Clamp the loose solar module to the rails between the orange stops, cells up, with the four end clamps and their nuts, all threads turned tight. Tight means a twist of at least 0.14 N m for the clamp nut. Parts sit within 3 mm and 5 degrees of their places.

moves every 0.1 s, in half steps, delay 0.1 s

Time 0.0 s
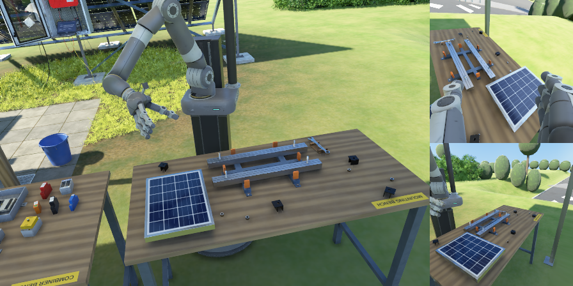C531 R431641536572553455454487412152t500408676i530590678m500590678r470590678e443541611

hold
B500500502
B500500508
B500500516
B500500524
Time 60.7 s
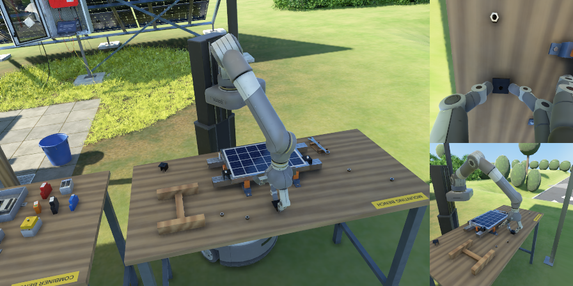C531 R544708478499600504479496598031t500471675i530617663m500525677r470618663e504574538

Ri500495504m500478492r500494504
Rt500514496i500496503m500480493r500496503
Rt500513497i500497502m500481494
Rt500512497i500497502m500482494r500502499
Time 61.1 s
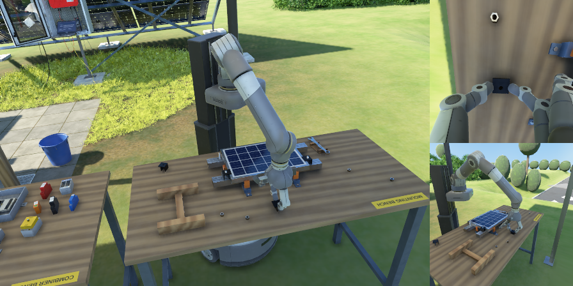C531 R544708478499600504479496598030t500471675i530610669m500525677r470607671e504574538

R500498500t500511497m500483495r500501499
R500486500t500510497i500498501m500484495
R500468502t500509497m500485495
R501442506498500500500i500498501m500486496r500497502
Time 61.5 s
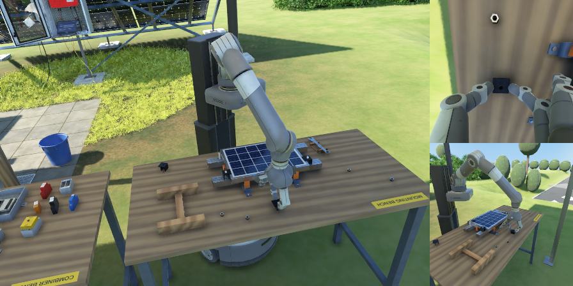C531 R544706478499600503479496598030t500471675i530608670m500525677r470608670e504573538

R505420513496500499500t500508498i500496502m500487496r500495503
R512404532487500497500i500496502m500488496
R518400551480500494500t500507498i500496502r500498501
R527414572475500491500i500496502r500498501e488398589
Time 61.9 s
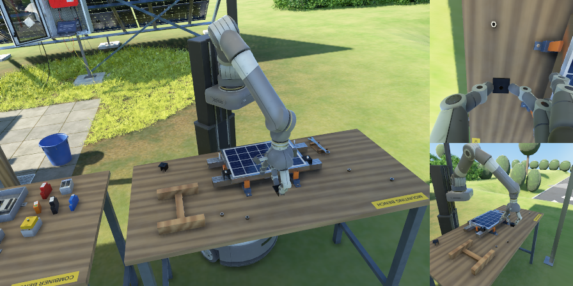C531 R546688483501600496479504598031t500471675i530603673m500525678r470604673e503559547

R530436585471500490500i500496502m500489497e498404597
R535456599471500488500i500496502r500498501
R542470611474500486500i500496502r500498501
R544486619485500487500
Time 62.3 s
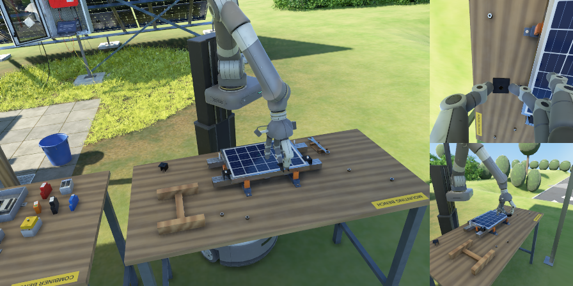C531 R553675502509596474480527594031t500471675i530599675m500525678r470602673e504537568

R544498619495500489500
R545506615507500494500
R547514612516500498500t500506498i500498500m500490497r500498501
R546520610526500504500
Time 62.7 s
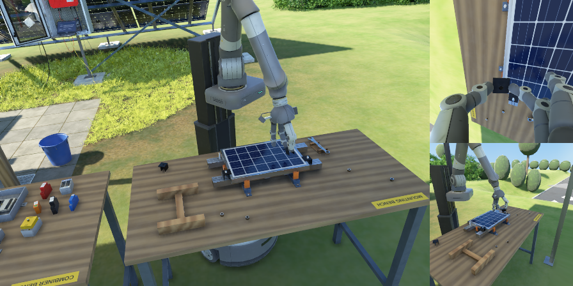C531 R563674528515595472482531593031t500471675i530597676m500525678r470601674e515527586

R546524610531500511500
R548528610532500513500
R550530609530498516500
R546528600524500515500t500507498i500499501m500489497r500499500
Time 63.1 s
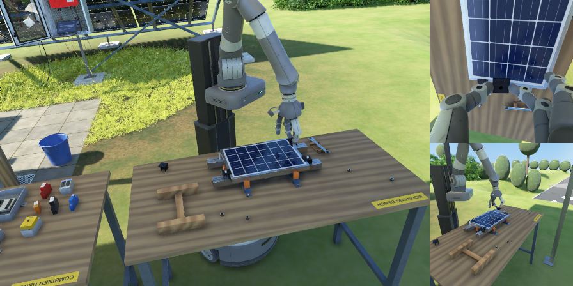C531 R574680556506600494480507598031t500471675i530595676m500525678r470600675e520529582

R541524587517500512500
R530518567512500507500
R519512545507500504500r500497501
R509506522
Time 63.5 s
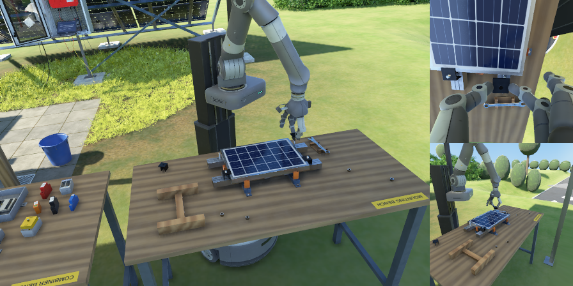C531 R581684570499600502481498598031t500471675i530594676m500525678r470598675e527532579

R504502507
hold
hold
R498512499500500502500
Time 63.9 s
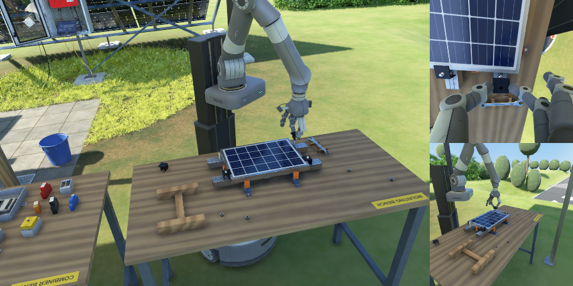C531 R581685572499600503480497598031t500471675i530594677m500525678r470596676e529533578

R497524497
R497528497500500502500
R498524499500500502500
R498520500
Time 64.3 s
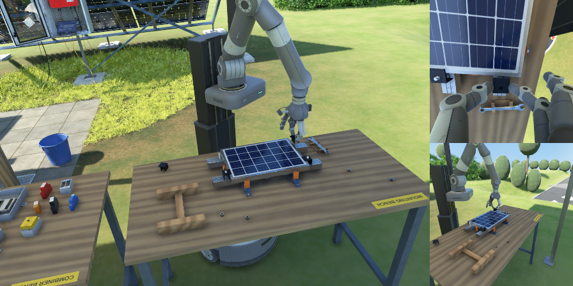C531 R581690571497600503481496598031t500471675i530594677m500525678r470596676e532535575

R498516500
R498512500
R498510500
R500508500
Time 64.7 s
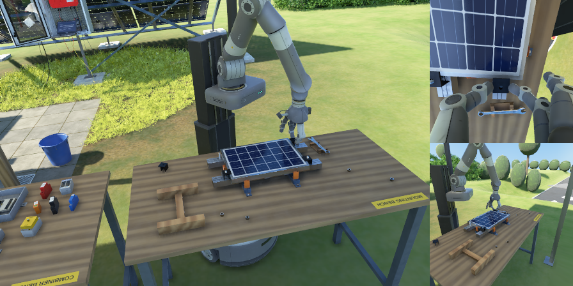C531 R580693571497600503481496598031t500471675i530594677m500525678r470596676e535537573

R500506500
R500504500
hold
hold
